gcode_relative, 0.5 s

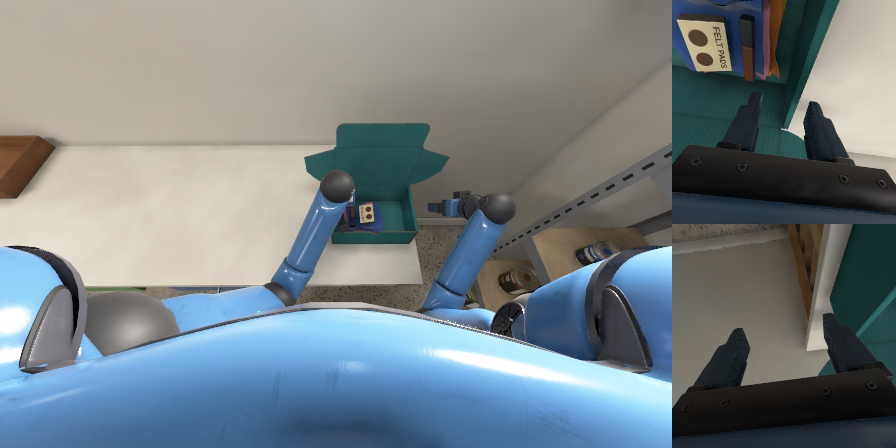R 482 -358 120, 54 5 -84, -9 100 0, 80. L 487 -4 137, 40 0 -91, 0 100 0, 47. Base. Head 0 63. Camera 94 -1 752, 46 0 -89, 0 -100 0

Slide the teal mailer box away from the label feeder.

T2 G91 G1 X6.1 Y9.2 Z-29.7 A0.0 B0.0 C0.0 S40.7
